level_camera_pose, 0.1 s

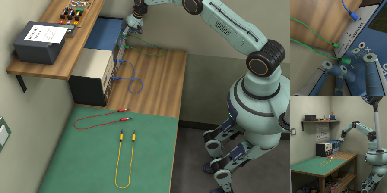R -116 1090 1412, -35 93 6, -92 -36 16, 51, tips 0 29 103, 28 15 146, -33 22 149. Base. Camera 1211, -2 75 66, 100 2 0
R471772603465593506408464516051t500500500i500500500m500500500 B500500500

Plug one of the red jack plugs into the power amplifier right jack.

R471772603465594506408465516047i500501500m503491498
